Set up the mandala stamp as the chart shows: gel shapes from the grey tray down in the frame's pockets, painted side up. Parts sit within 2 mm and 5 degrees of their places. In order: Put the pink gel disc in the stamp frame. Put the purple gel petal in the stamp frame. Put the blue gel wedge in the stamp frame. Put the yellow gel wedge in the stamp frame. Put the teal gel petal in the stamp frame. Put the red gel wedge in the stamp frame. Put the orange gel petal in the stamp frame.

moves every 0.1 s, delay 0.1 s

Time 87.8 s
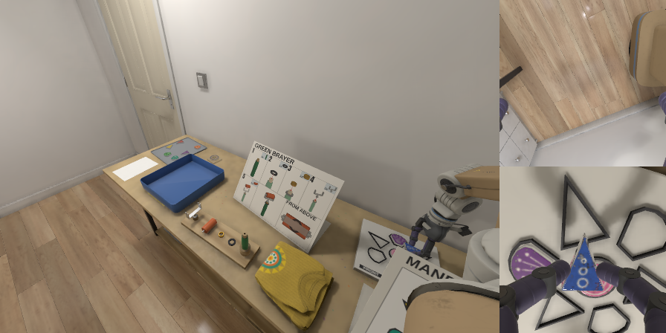C536 R644654342499600500470499405021t500481646i500519646e620550304 L351585176500600500587500550126t500575646i500426647e383502218 E470535

R511511497500485500500
hold
Rt500507498i500489496
R499498499501501499500t500504499i500493498
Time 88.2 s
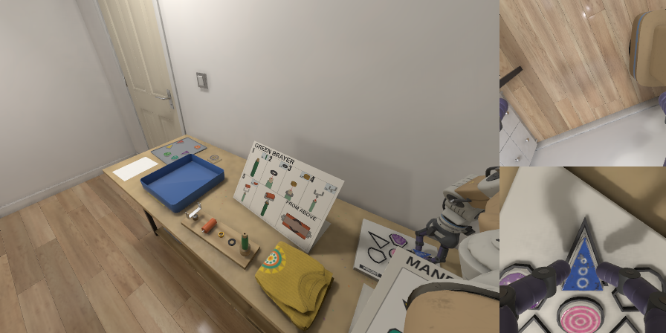C536 R651659341499600499495499400021t500481646i500519646e617555307 L351585176500600500587500550126t500575646i500426647e384502218 E470535

Rt500503499i500494498
R499499499
hold
R499501498501499500500
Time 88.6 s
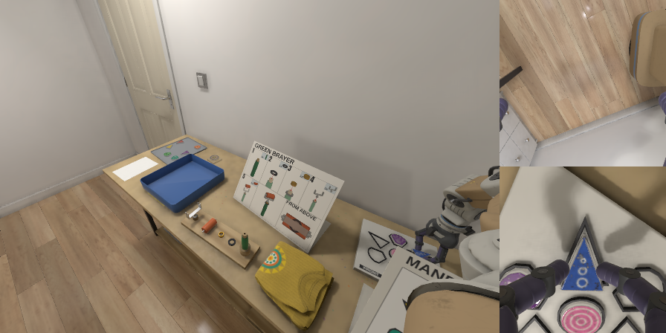C536 R651659341500600500494500400023t500480646i500519646e618555306 L352585176500600500587500550126t500575646i500426647e384502218 E470535

R499504498
R499504498
R499503499
hold
